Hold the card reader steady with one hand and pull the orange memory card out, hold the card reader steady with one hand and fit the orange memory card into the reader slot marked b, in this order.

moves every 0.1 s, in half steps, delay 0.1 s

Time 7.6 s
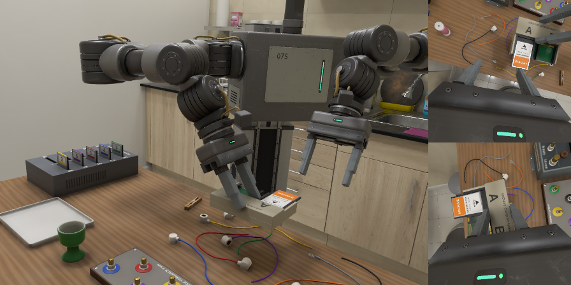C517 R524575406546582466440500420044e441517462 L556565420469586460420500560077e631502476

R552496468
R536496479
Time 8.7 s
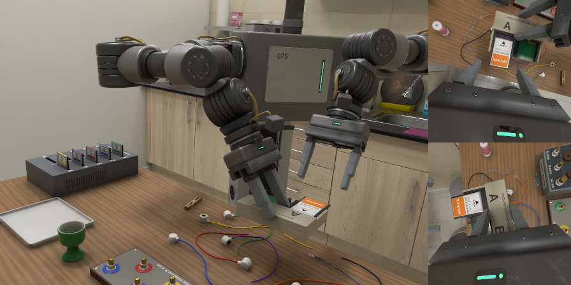C517 R533575401546582465440500420044e449518457 L555568419469586460420500560077e630504476

L487540484
L487538484
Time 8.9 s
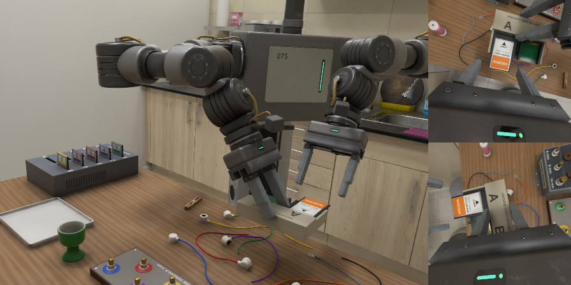C517 R533575401546582465440500420044e449518457 L554572418469587460420499561077e628507475

L490528488
L494518493
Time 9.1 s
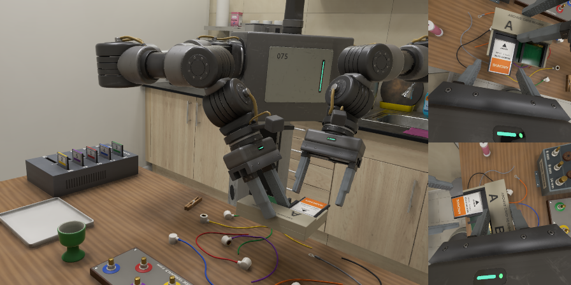C517 R533575401546582465440500420044e449518457 L552576416469587460420499560077e626509475

L497508497
hold
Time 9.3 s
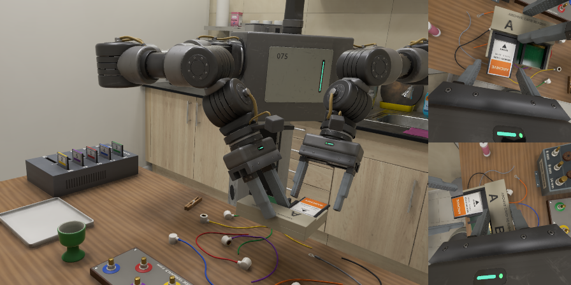C517 R533575401546582465440500420044e449518457 L552577416469587460420499561077e625509475

hold
L502498501501500498500
hold
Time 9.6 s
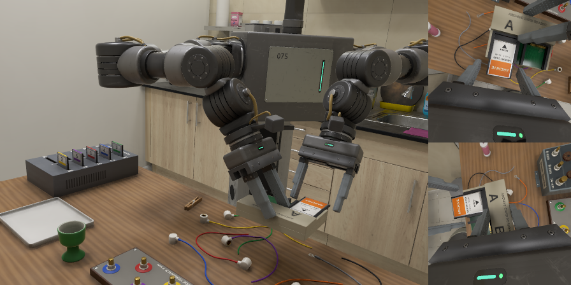C517 R533575401546582465440500420044e449518457 L552577416469587460420500561077e625509475

hold
hold
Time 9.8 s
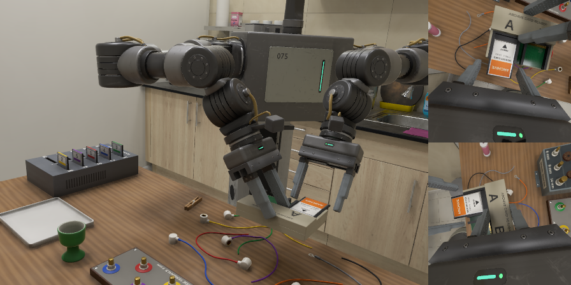C517 R533575401546582465440500420044e449518457 L552577416470587461420500561077e625509475

hold
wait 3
L499498502500500500460
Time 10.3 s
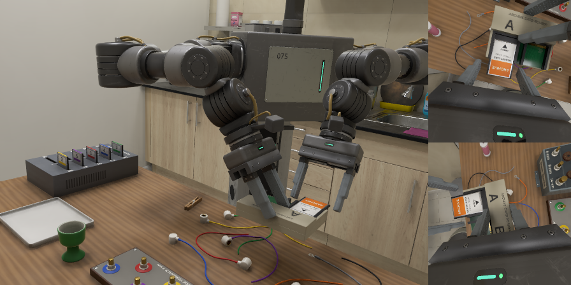C517 R533575401546582465440500420044e449518457 L552577416470587461420500561077e625509475

L501498503500500500460
L499500502500500500460
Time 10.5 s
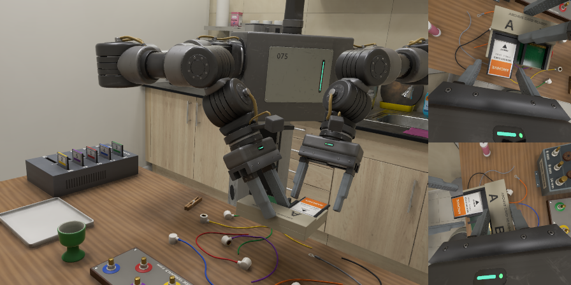C517 R533575401546582465440500420044e449518457 L552577416470587461420500561061e625509475

L502500501498500499460
L503500499498500499490
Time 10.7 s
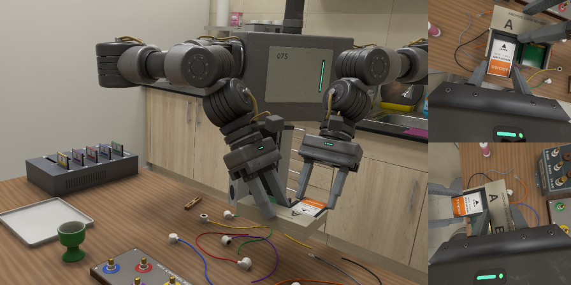C517 R533575401546582465440500420044e449518457 L552577416470587460420500561053e625509475

L502500501500500500490
L500500500500500500490
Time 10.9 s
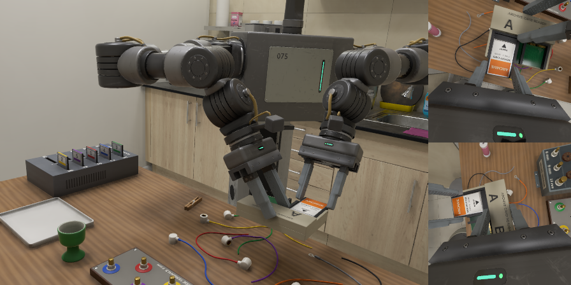C517 R533575401546582465439500420044e449518457 L552577416470587460421500561053e625509475

hold
hold
hold
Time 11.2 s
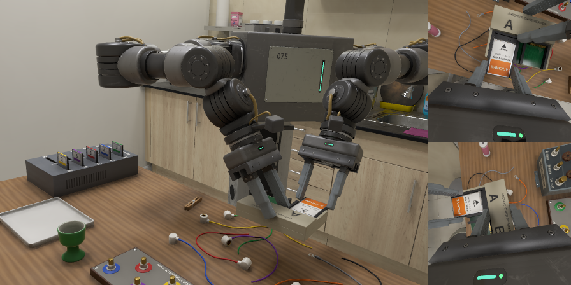C517 R533575401545582465439500420044e449518457 L552577416470587461421500561053e625509475

hold
L503498503
R497496501501500498500 L504498506
R496496499501502498500 L507500509
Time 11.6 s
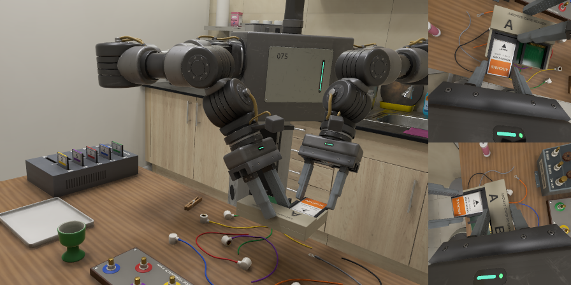C517 R533575401546582465440500420044e449518457 L552576416470587460420500561053e625509475

R495498496500504500500 L510500512500500500500
L519502522
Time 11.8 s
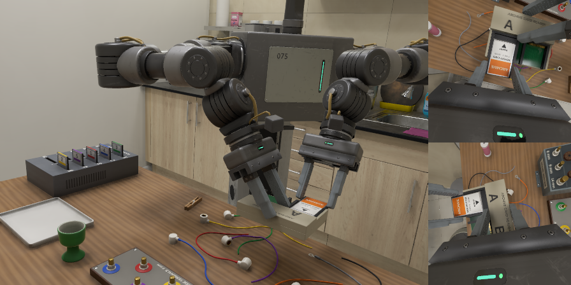C517 R533575402546582466440501420044e449518457 L552576417469586459420500560053e627509475

L526502533
R492496493497504501500 L536502546
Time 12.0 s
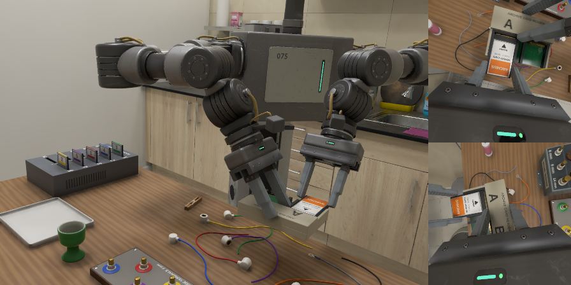C517 R532575401545582465439500421044e449518457 L555577419470586460420500560053e630510475

R499496502 L536498547
R502498505500498500500 L531500543
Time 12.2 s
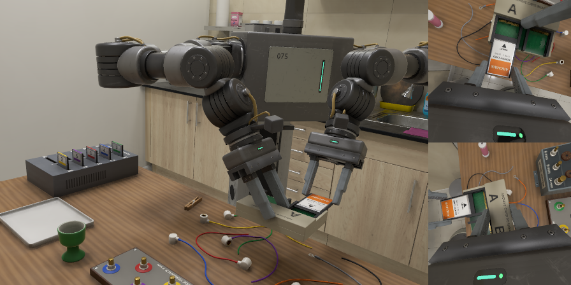C517 R532575401546582465439500421044e448518457 L558576424470587460420501561053e635509475

R502498505 L522500532
L511500517
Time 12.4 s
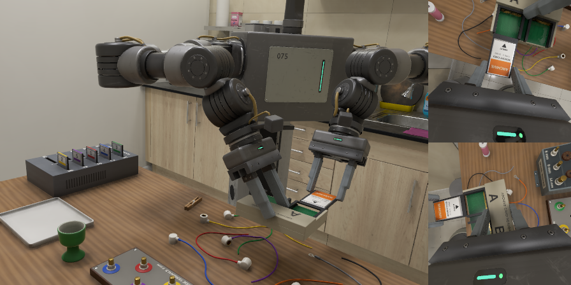C517 R533575401545582465439500420044e449518457 L561577427470587460420500560053e639509476

hold
L499500502
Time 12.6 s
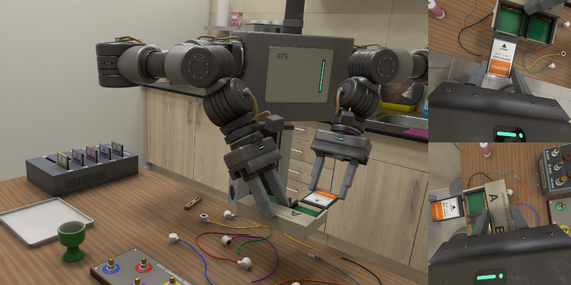C517 R533575401545582465439500420044e449518457 L561577428470587460420500561053e639509476

hold
hold
L493500506
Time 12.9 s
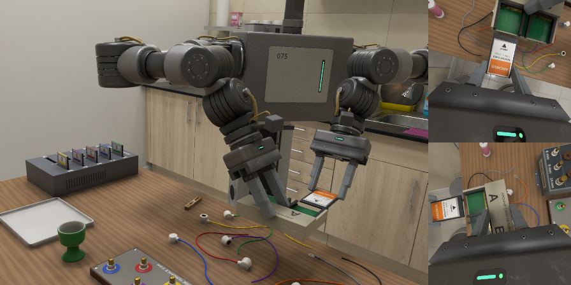C517 R532575401545582465439500420044e449518457 L561577428470587460420500561053e639509476

L484500513
L469498525
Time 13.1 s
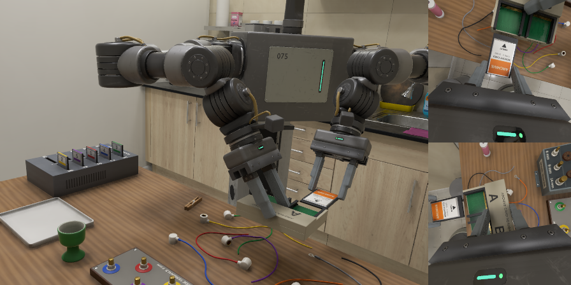C517 R533575401545582465439500420044e449518457 L561577429470587460420500560053e638509476

L458498533
L450498537
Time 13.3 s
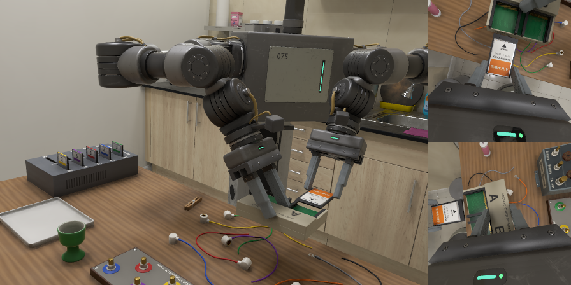C517 R533575401545582465439500420044e449518457 L557577431470587460420500561053e635509475

L450500537
L459498530
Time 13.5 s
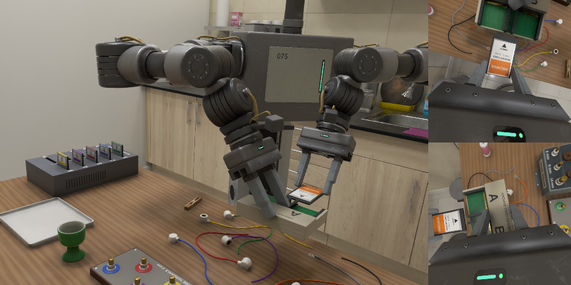C517 R533575401545582465439500420044e449518457 L552577435470587460420500560053e631509475

L471498519
L483498506
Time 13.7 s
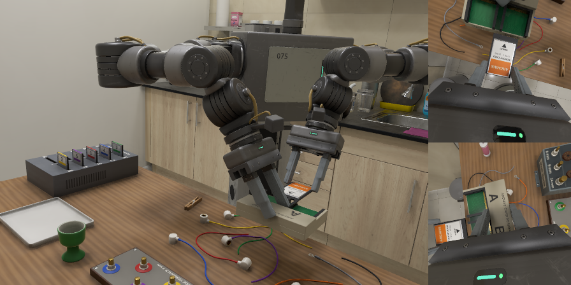C517 R532575401545582465439500420044e449518457 L548576437470587460420500561053e628509475

L490500498
L493500495
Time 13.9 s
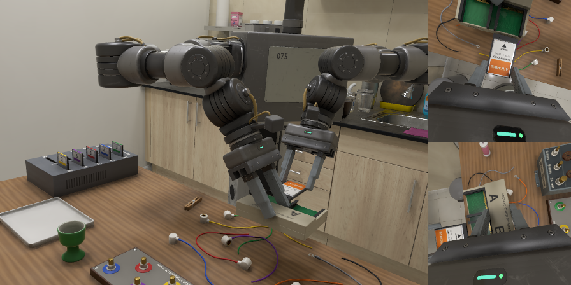C517 R533575401545582465439500420044e449518457 L547576438470587460420500560053e627509475

L494500493
L493498491
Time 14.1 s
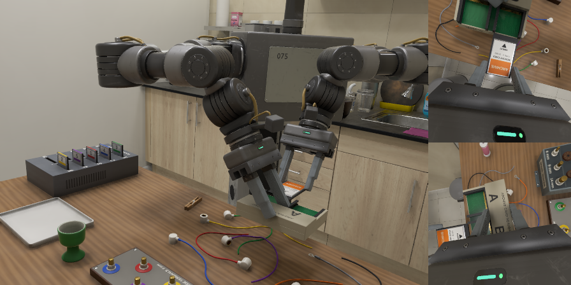C517 R533575401545582465439500420044e449518457 L546577437470587460420500561053e626509475

L493498491
L494498493
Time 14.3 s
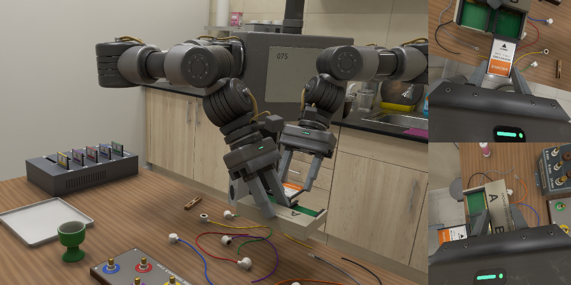C517 R533575401545582465439500420044e449518457 L545576436470587460420500561053e625509475

hold
hold
